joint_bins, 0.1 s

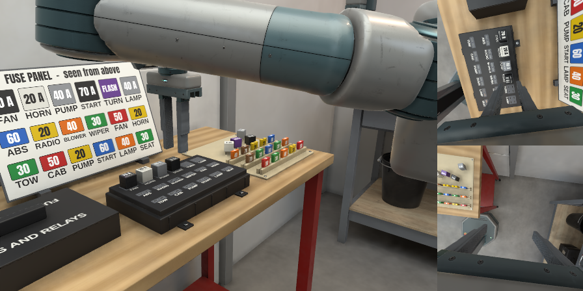R joints -4 119 24 116 -56 93 -145, 412 -439 1156, 0 0 -100, 0 -100 0, 128. L joints 103 47 -99 113 -81 87 -23, 551 240 961, 0 0 -100, 100 3 0, 36. Torso joints 650. Base. Camera -34 766 1212, 62 -72 -31, -76 -65 1

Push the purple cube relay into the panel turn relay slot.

128 128 128 128 128 128 128 255 130 118 127 124 131 126 134 73 128 128 128 128
